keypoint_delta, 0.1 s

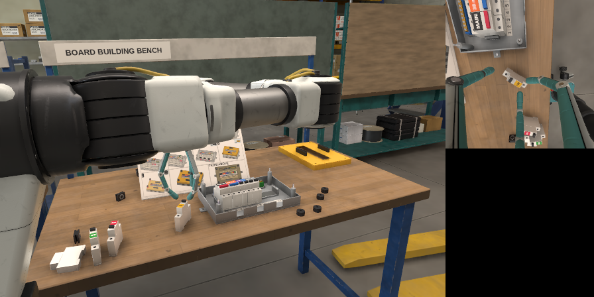R -125 387 787, 1 100 1, -23 1 -97, 65, tips 0 -72 200, 19 12 199, -19 12 200. Base. Camera 497, -1 30 95, 100 3 0

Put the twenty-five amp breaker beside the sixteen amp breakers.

R483504489501501493496500503t500499500i500500500m500500500 B500500500
